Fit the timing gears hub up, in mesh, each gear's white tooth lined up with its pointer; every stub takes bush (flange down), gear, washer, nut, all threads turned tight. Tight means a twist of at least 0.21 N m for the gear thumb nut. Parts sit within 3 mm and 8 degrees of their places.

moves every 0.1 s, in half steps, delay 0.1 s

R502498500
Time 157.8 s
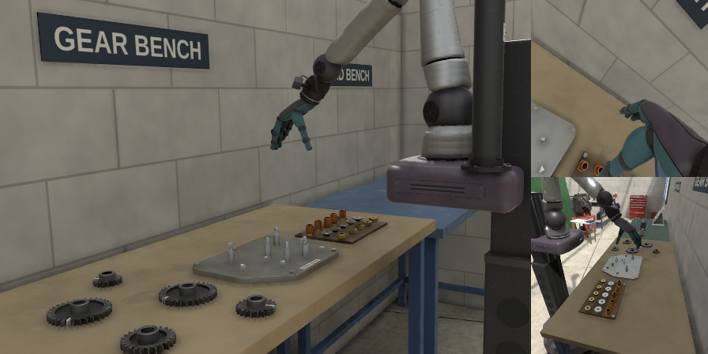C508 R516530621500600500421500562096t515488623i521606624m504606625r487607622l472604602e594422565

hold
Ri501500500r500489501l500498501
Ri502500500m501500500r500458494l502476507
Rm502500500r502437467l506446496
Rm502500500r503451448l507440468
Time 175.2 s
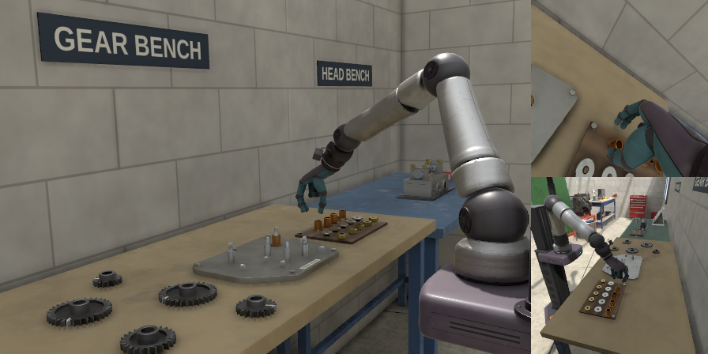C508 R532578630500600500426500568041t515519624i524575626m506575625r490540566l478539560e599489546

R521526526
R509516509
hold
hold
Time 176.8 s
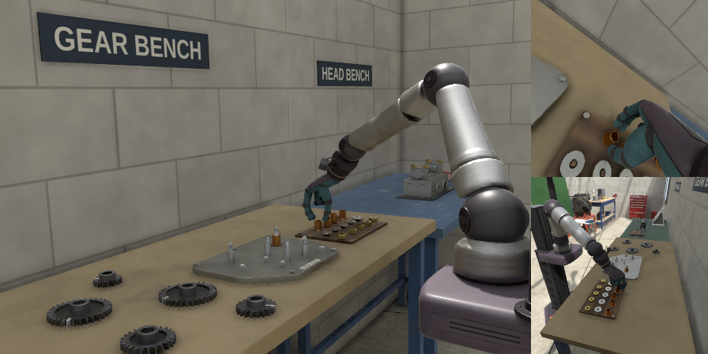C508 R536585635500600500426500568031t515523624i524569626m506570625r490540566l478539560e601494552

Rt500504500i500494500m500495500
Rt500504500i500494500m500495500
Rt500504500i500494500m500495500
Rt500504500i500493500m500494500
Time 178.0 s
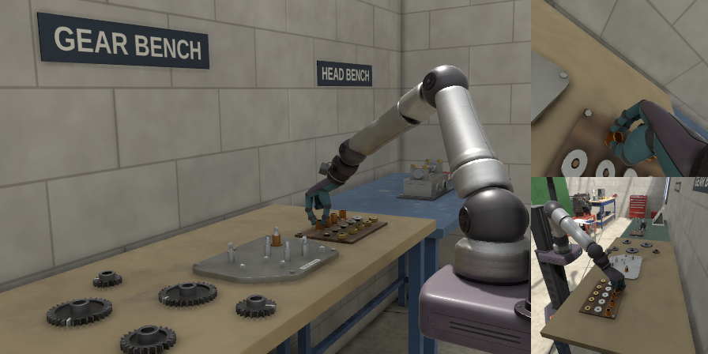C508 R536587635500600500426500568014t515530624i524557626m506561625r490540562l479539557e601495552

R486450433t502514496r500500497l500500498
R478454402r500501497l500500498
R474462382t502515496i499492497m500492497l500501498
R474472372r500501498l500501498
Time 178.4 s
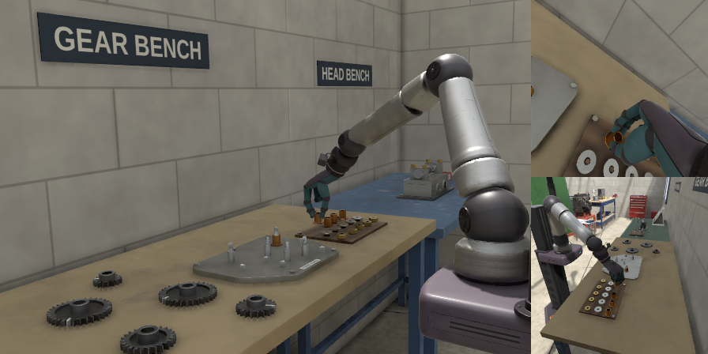C508 R534580627500600500426500568014t515530624i524557626m506560625r490540559l479539554e600488545

R474476368t502517495i498491497
R474476368t502518494m500491496r500501499l500501499
R472476368l500501499
R472476368i498491497r499501499
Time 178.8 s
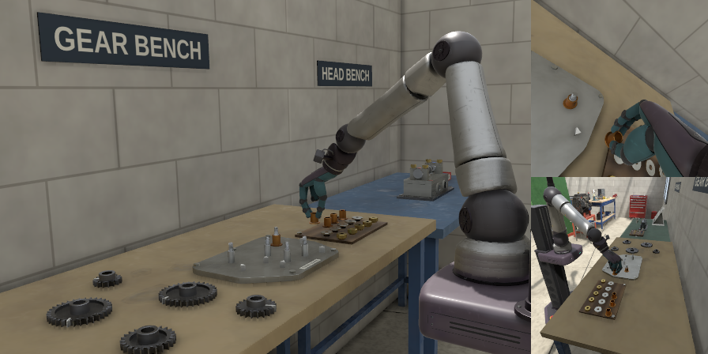C508 R529575605500600500426500568013t515531624i524557626m506560625r490541557l478541552e599478529

R472478370t501517495r499501499l500501499
R475478374
R475480380
R479486394
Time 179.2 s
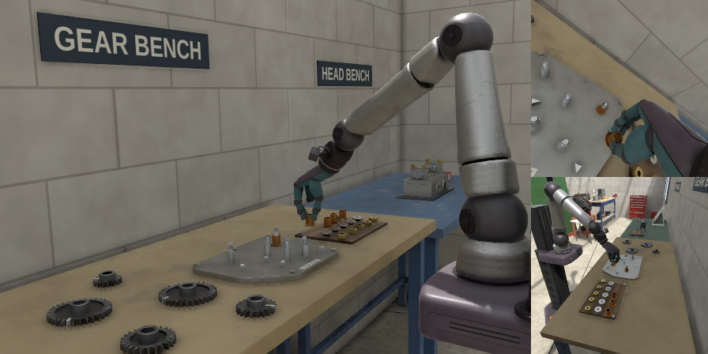C508 R524572584500600500426500568013t515531624i524557626m506560625r490542556l478542551e597472513

R483496411
R491506439
R493512463
hold
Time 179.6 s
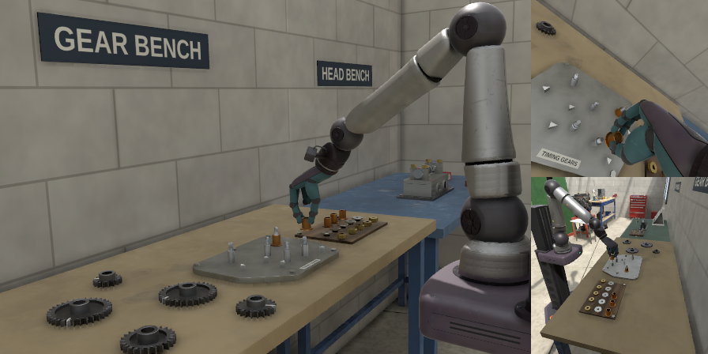C508 R521571568500600500426500568013t515531624i524556626m506560625r490542556l478542551e598470502

R499506494
hold
hold
hold
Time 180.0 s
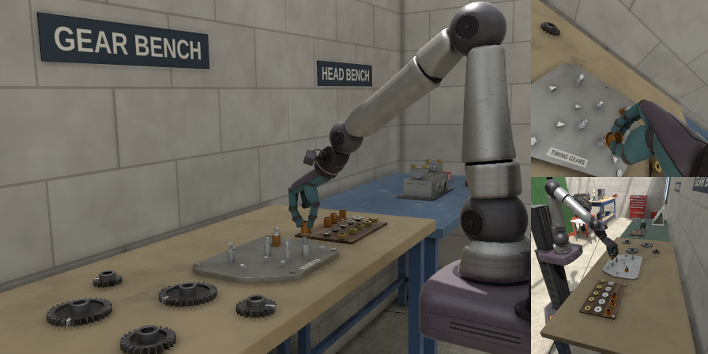C508 R520572566500600500426500568013t515531624i524556626m506560625r490542556l478542551e598470502

hold
hold
hold
R504500502
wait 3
R502498500
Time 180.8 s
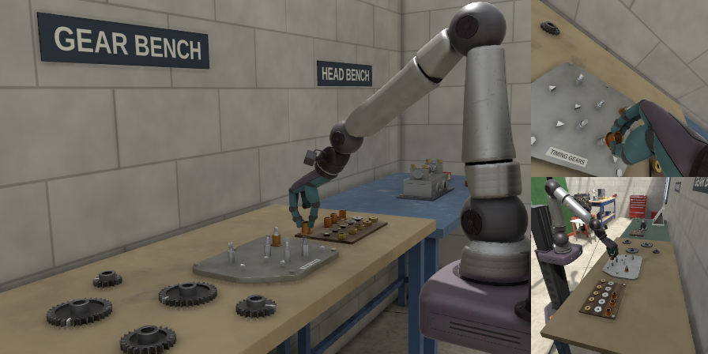C508 R521572566500600500426500568013t515531624i524556626m506560625r490542556l478542551e597470502

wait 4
Rt503518494r500501500
hold
hold
R498502498500500502500
R496506498501500506500
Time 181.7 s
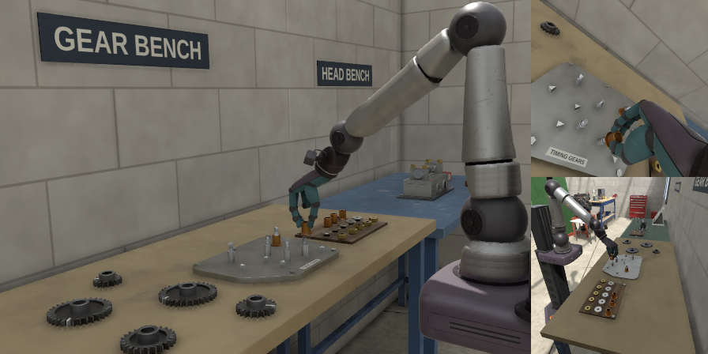C508 R520572566500600500426500568013t515531624i524557626m506560625r490543556l478542551e598470502

R496524497
R498540498
R502556498
R502560500
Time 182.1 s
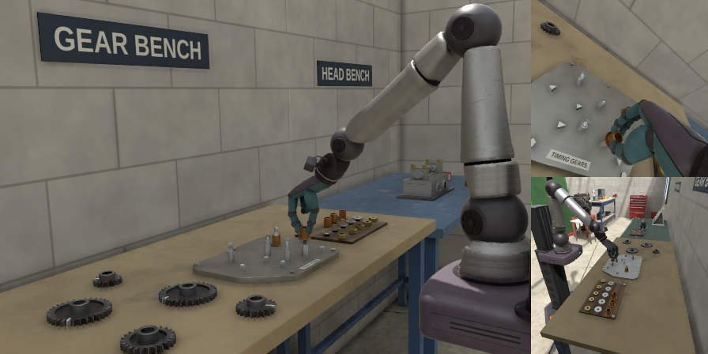C508 R520577566498600500426498568013t515531624i524557626m506560625r490543556l478542551e596470504

R502552500
R502542500
R502526500
hold
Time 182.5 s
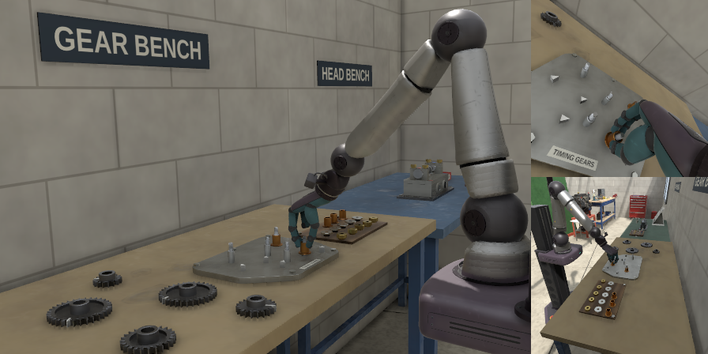C508 R520585566498600500426498568013t515531624i524557626m506560625r490543556l478542551e592472509

R502502500
hold
Rt501517494i498490496
hold
Rt500510497i498495498m500495498
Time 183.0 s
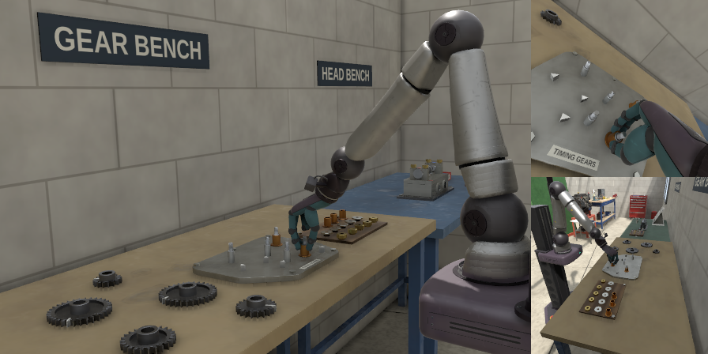C508 R520586566497600500426498568013t515531624i524556626m506560625r490543556l478542551e591472510

R502496500t501501500i499500500m500499500
R502488500t501498500i500503500m500502500
R502472500t501497500i500504500m500504500
R502456502t500492500i501513500m500509500r500499502l500499501
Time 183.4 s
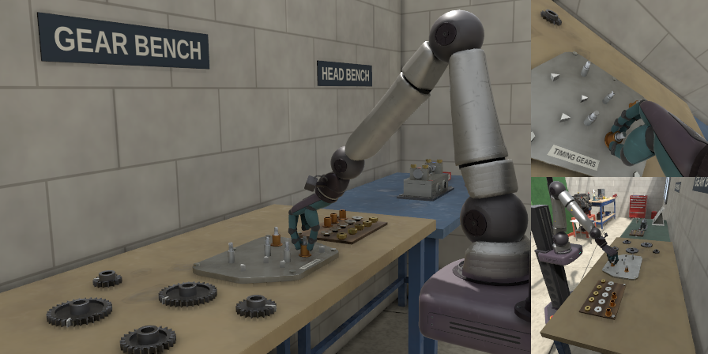C508 R520586566498600500426498568016t515529624i524558626m506561626r490543556l478542551e591472510

R505442505t500488500i500517500m500513500r500498504l500498504
R509442523t500493500i499513500m500510500r500497505l501497504
R518452552i499505500r500499506l501499505
R528468585500502500500m500501500
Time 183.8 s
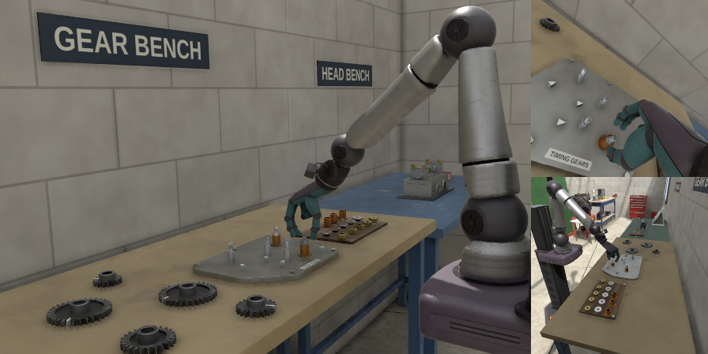C508 R520578567498600500426498568041t515519624i524574626m506574626r490541560l478540554e596471506

R535486609r500500504l500500503
R539498622500504498500r500500502
R541504626500504498500r500500502l500500502
R542504628r500500501l501500501
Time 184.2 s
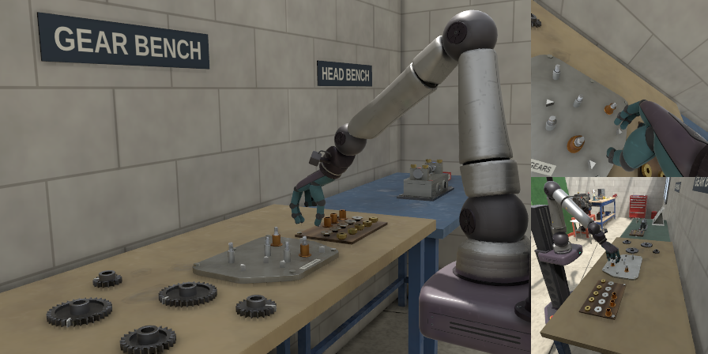C508 R525574583498600500427498568041t515519624i524575626m506575626r490540565l478539558e598472514

R544506628500504500500l501500501e520534586
R544504628500504500500e520538586
R543506626500504500500e518540582
R541504626502504498500e514544579
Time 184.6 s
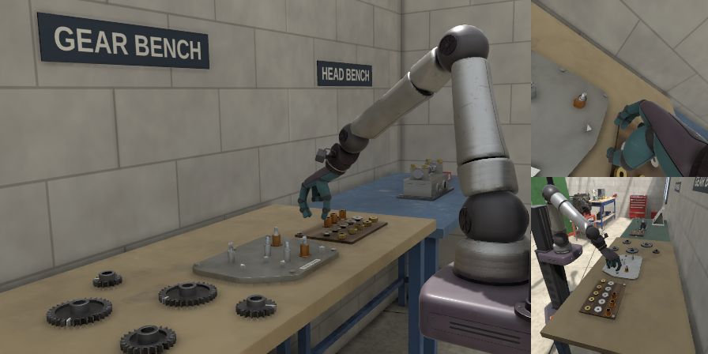C508 R532575604499600500429499570041t515519624i524575626m506575626r490540566l479539559e601478528

R541504626502504498500
R541504624502504498500
R541506620502504500500
R535512609502504500500
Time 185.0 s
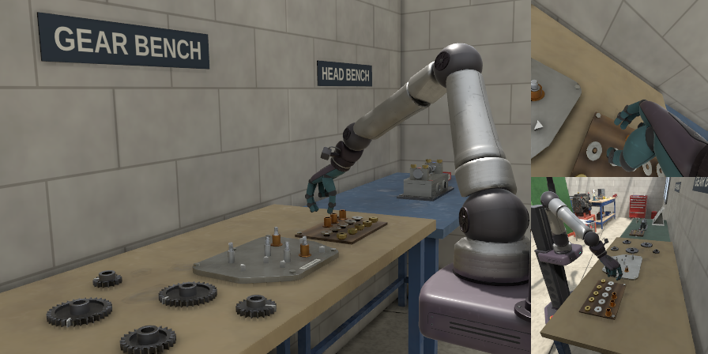C508 R538576626500600500430500572041t515519624i524575626m506575626r490540566l479539559e603485541

R529520591
R522526566
R515526539
R508520517
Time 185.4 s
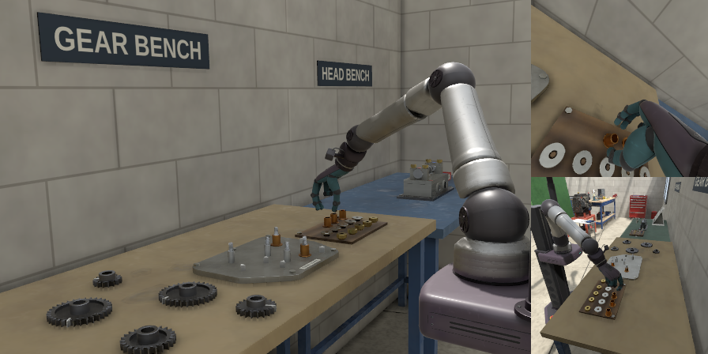C508 R544579642500600500431500573041t515519624i524575626m506575626r490540566l479539559e604494552

R503512506
hold
hold
hold
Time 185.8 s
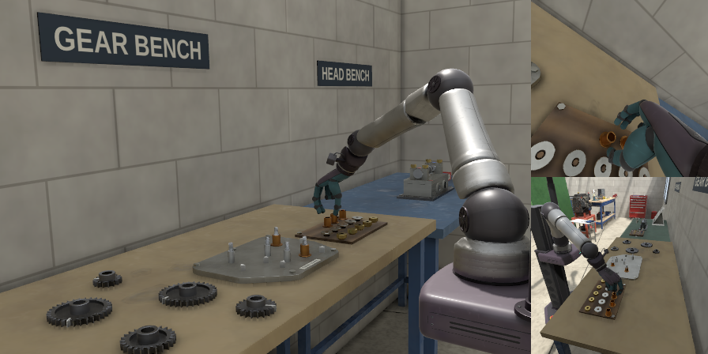C508 R545582645500600500431500573041t515519624i524575626m506575626r490540566l479539559e604497554

hold
hold
R500496496
R499496494
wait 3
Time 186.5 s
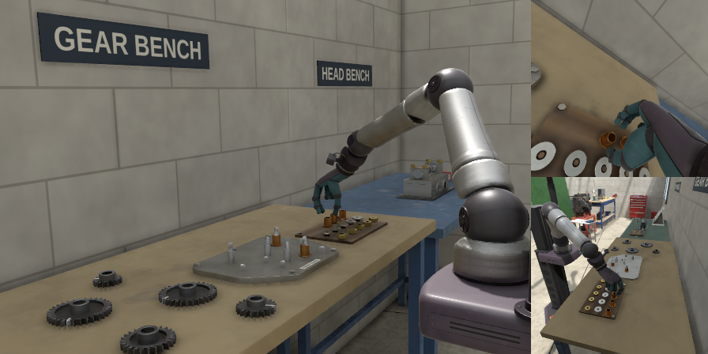C508 R544582644500600500431500573041t515519624i524575626m506575626r490540566l479539559e604496554

R500512498t500505500i500494500m500495500
R500524498m500494500
R500532498i500493499m500494499
R502528498t500504500i500493499m500494499
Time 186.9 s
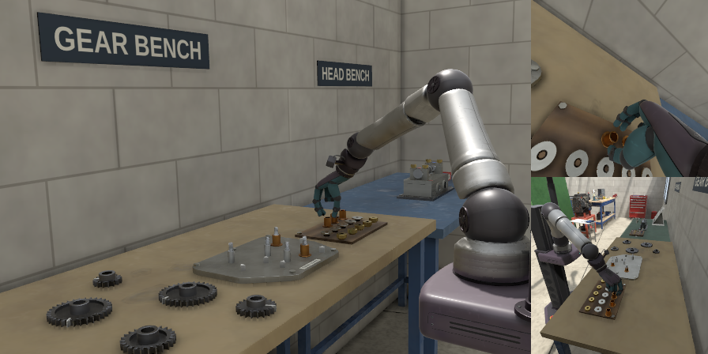C508 R544584644500600500431500573032t515523624i524569626m506570626r490540566l479539559e604497555

R502518498i500494500m500495500
Rt500504500m500496500
Rt499504500i500496500m500496500
Rt499504500i500494500m500495500
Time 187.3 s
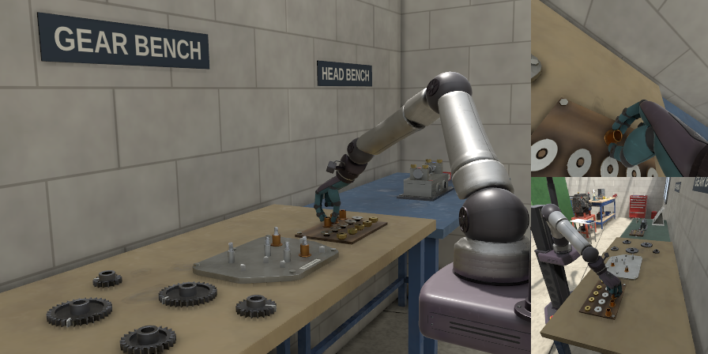C508 R544588644500600500431500573022t516527624i524563626m506564625r490540566l479539559e604498556

Rt500504500
Rt500502500m500495500
Rt501504499i499498499m500499499
Rt501511497i499495498m500497498r500500498l500500498
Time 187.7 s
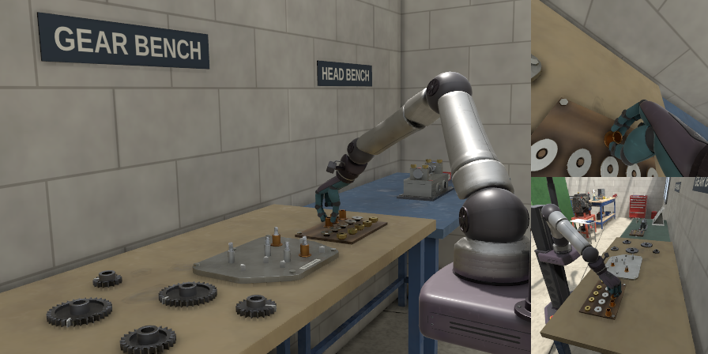C508 R544588644500600500431500573016t515528625i524559626m506560626r490540566l479539559e604498556

Rt502518495i498492497m500494497r500500497
R500496498t501517495m500493497r500500497l501500497
R500482496t501517495i498490497m500492497r500500497
R495464489r500500497l501501498
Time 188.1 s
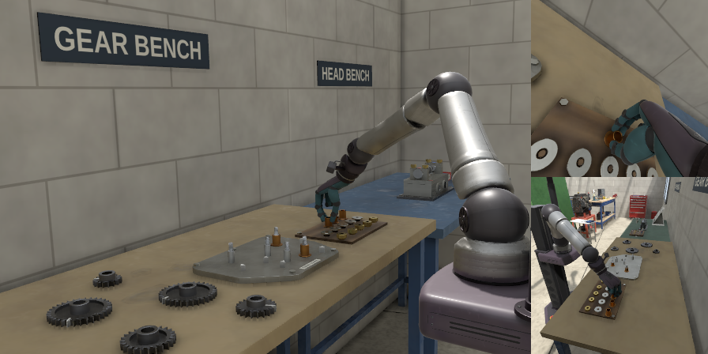C508 R544588644500600500431500573014t515531624i524559626m506560625r490540563l479539557e604498556

R479452462m499492497r500500497l500500498
R460450432500502500500t502517495r500500497l500500498
R442458404
R432466387500504500500r500501497l500501498
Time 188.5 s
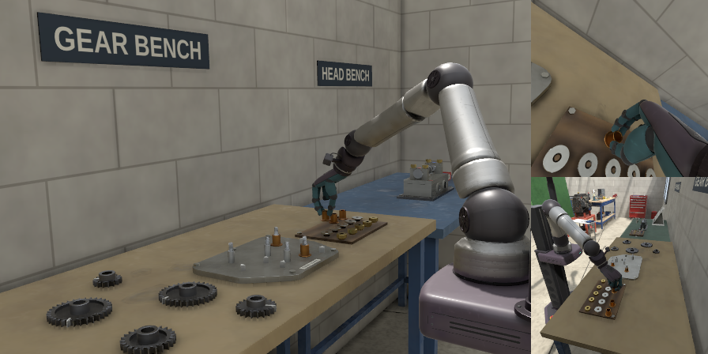C508 R540581638500600501432500573014t514530624i524558626m506560625r490540559l479540554e603494551

R429474380498504500500
R429476378498504500500
R429478376500504500500r500501499l500501499
R429478376500504500500
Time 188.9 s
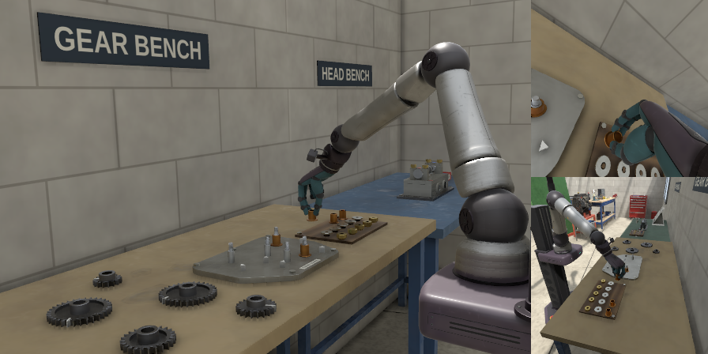C508 R528576618500600500433500575014t514531624i524558626m506560625r490541557l478541552e596484539

R427478376500504500500
R427478378498504500500r499501499l500501499
R427476378500504500500
R429476378500504500500
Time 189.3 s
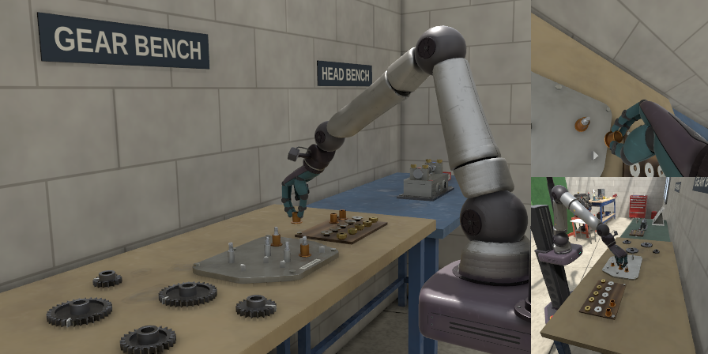C508 R516573598500600500435500576014t514531624i524558626m506560625r490542556l478542551e588477524

R429478380500504500500
R434482385500504500500
R441490398
R451498415
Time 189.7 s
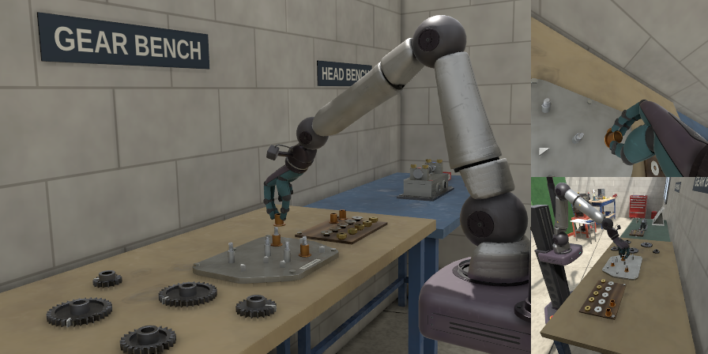C508 R504570578500600500437500578014t514531624i524558626m506560625r489543556l478542551e583474511

R467510442
R480516464
R492514483
hold
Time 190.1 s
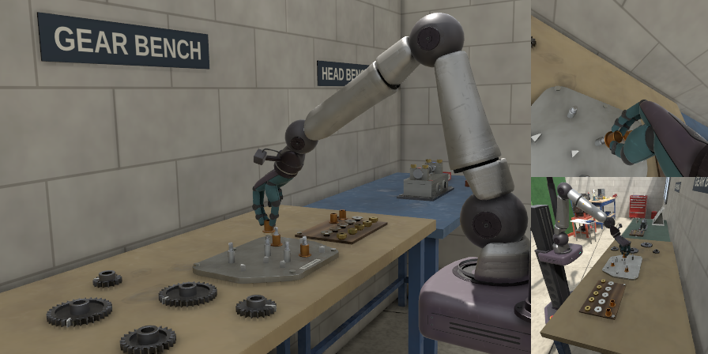C508 R498571569500600500437500578014t514531624i524558626m506560625r489543556l478542551e580473506

hold
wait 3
R504500502
R504500503
hold
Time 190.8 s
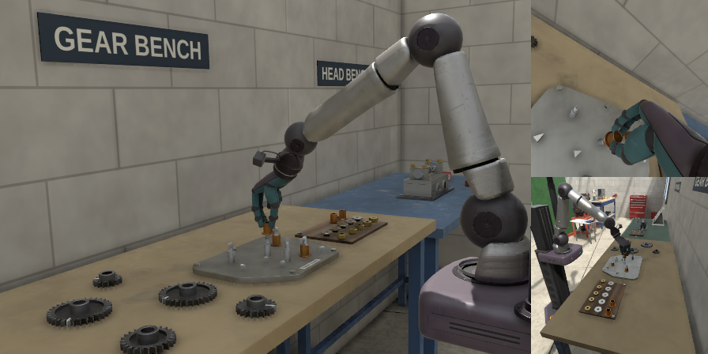C508 R498572568500600500437500578014t514531624i524558626m506560625r489543556l478542551e580474506

hold
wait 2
R502498500500502500500
hold
hold
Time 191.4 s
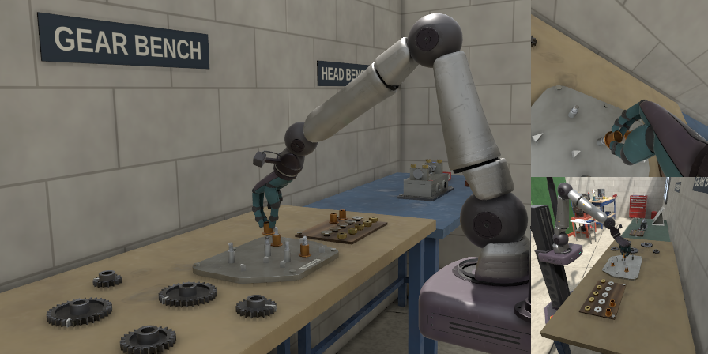C508 R498572569500600500438500578014t514531624i524558626m506560625r489543556l478542551e580474506

hold
R500502500500500504500
R498506498501500506500
R498524498
R500542498
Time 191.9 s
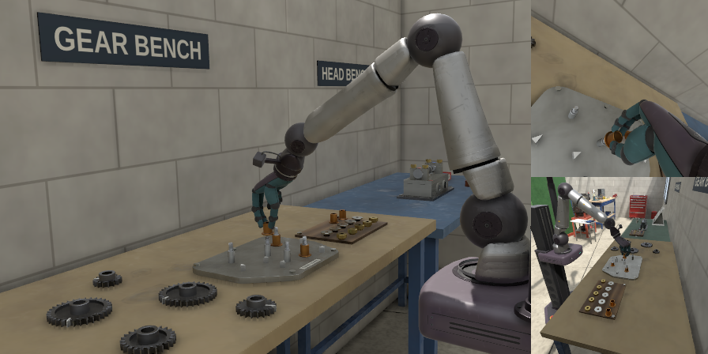C508 R497573569499600500438499578014t514531624i524558626m506560625r489543556l478542551e579474506

R502558500
R502560500500500502500
R502550500
R502538500
